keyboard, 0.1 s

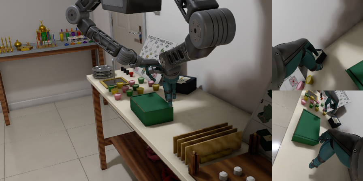R 118 495 1183, 7 99 -13, 1 13 99, 90, tips 15 -6 124, 21 100 126, 4 99 126, -12 100 122. L 94 494 1524, 39 91 16, -88 42 -24, 21, tips 15 -21 124, 15 -72 125, 6 -43 75, -10 -40 66. Base. Camera 1427, -2 35 94, 100 5 0

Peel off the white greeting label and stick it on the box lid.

R> s1 q2 L> d6 f2 w2 q5 l3 x1
